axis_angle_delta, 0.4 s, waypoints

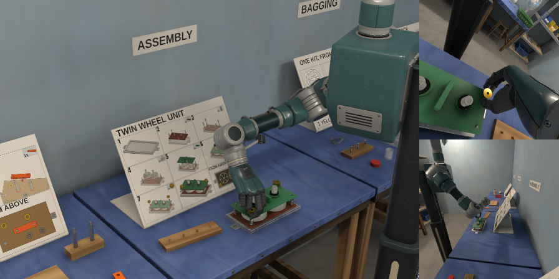R 318 41 66, 1 0 -100, -89 46 -1, 20, tips 15 29 125, 24 64 126, 6 64 126, -9 40 65, -21 39 59. Base. Camera -258 1300 980, 44 -78 -45, -87 -50 1

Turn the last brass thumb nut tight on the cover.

position: 0.0 -0.1 0.1; rotation: 0.01 0.10 1.00 6.9; gripper: 0.3; thumb: 0.0 0.8 -0.2; index: 0.0 -0.5 -0.1; middle: 0.0 -0.3 -0.2; ring: 0.0 0.0 -0.3; little: 0.0 0.0 -0.3
base: 0.0 0.0 0.0
